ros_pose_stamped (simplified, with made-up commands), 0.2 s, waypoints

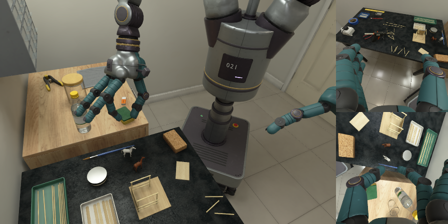R 687 -350 209, 41 11 -90, 82 -47 32, 41, tips 0 -39 232, 37 164 207, 0 30 234, -37 164 207. L 683 272 288, 71 -41 -57, -49 -87 0, 202, tips 0 120 232, 37 -117 234, 0 -117 234, -37 -117 234. Camera 1200 -12 753, -71 -23 -66, -35 93 6
right_pose: {position: {x: 0.6870, y: -0.3497, z: 0.2089}, orientation: {x: 0.833, y: 0.509, z: 0.209, w: 0.061}}
right_gripper: {position: 0.0407}
right_thumb: {thumb_x: 0.0000, thumb_y: -0.0388, thumb_z: 0.2316}
right_index: {index_x: 0.0368, index_y: 0.1642, index_z: 0.2065}
right_middle: {middle_x: 0.0000, middle_y: 0.0302, middle_z: 0.2340}
right_ring: {ring_x: -0.0368, ring_y: 0.1642, ring_z: 0.2065}
left_pose: {position: {x: 0.6832, y: 0.2721, z: 0.2876}, orientation: {x: 0.857, y: -0.226, z: 0.448, w: 0.119}}
left_gripper: {position: 0.2017}
left_thumb: {thumb_x: 0.0000, thumb_y: 0.1196, thumb_z: 0.2318}
left_index: {index_x: 0.0368, index_y: -0.1169, index_z: 0.2345}
left_middle: {middle_x: 0.0000, middle_y: -0.1169, middle_z: 0.2345}
left_ring: {ring_x: -0.0368, ring_y: -0.1169, ring_z: 0.2345}

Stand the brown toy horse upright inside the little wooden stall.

right_pose: {position: {x: 0.6944, y: -0.3424, z: 0.1945}, orientation: {x: 0.820, y: 0.532, z: 0.198, w: 0.077}}
right_gripper: {position: 0.0367}
right_thumb: {thumb_x: 0.0000, thumb_y: -0.0358, thumb_z: 0.2306}
right_index: {index_x: 0.0369, index_y: 0.1632, index_z: 0.2075}
right_middle: {middle_x: 0.0000, middle_y: 0.0272, middle_z: 0.2330}
right_ring: {ring_x: -0.0369, ring_y: 0.1632, ring_z: 0.2075}
left_pose: {position: {x: 0.6833, y: 0.2720, z: 0.2875}, orientation: {x: 0.857, y: -0.226, z: 0.448, w: 0.120}}
